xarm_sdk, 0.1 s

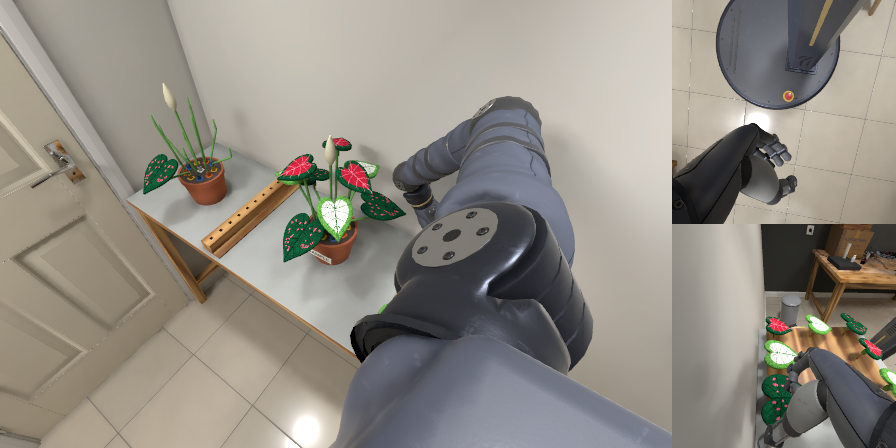R 174 -719 949, -6 -48 -87, -89 42 -17, 77, tips 15 -13 123, 20 35 72, 4 123 122, -14 119 117, -19 34 62. L -96 308 594, -61 52 -59, -40 44 80, 21, tips 15 -29 124, 21 -64 125, 4 -65 125, -12 -65 122, -28 -67 109. Base. Head -56 49. Camera 94 -66 1636, 37 -55 -75, -83 -56 0
right.set_servo_cartesian([173.9, -719.3, 948.6, -168.7, -27.1, -120.5])
right.set_gripper_position(680)
right.move_thumb(15.3, -12.6, 122.9)
right.move_index(20.2, 35.1, 72.3)
right.move_middle(4.1, 123.3, 121.6)
right.move_ring(-14.3, 119.3, 116.7)
right.move_little(-18.9, 34.0, 62.0)
left.set_servo_cartesian([-96.0, 307.9, 593.8, 126.5, -3.4, -133.0])
left.set_gripper_position(184)
left.move_thumb(14.9, -28.6, 124.4)
left.move_index(20.9, -64.4, 125.4)
left.move_middle(4.1, -64.5, 125.0)
left.move_ring(-12.4, -65.1, 121.7)
left.move_little(-27.7, -67.3, 109.3)
base.move(0.0, 0.0, 0.0)
head.move(-56.0, 48.6)

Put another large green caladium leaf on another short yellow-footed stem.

right.set_servo_cartesian([174.8, -719.0, 930.4, -168.4, -27.0, -120.6])
right.move_thumb(15.4, -12.2, 123.3)
right.move_index(20.3, 35.1, 72.3)
right.move_middle(4.3, 123.3, 122.4)
right.move_little(-19.2, 34.7, 61.8)
left.set_servo_cartesian([-96.0, 308.3, 593.6, 126.5, -3.5, -133.0])
left.set_gripper_position(185)
left.move_thumb(14.8, -28.7, 124.9)
left.move_index(20.9, -64.5, 125.4)
left.move_middle(4.1, -64.8, 125.7)
left.move_little(-27.6, -67.4, 109.2)
base.move(0.1, 0.0, 0.0)
